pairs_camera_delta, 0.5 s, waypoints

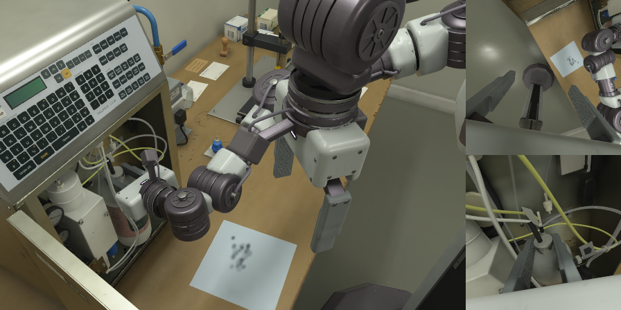R -248 38 800, -75 -29 60, 65 -53 55, 33. L 80 55 449, 0 72 70, -28 -67 69, 104. Camera 817, 1 -72 -70

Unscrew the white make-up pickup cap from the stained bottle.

R: position x=+0 y=+0 z=-3 rotation rx=+0.4 ry=+3.4 rz=+3.8 grip=-33 | L: position x=+1 y=+0 z=-1
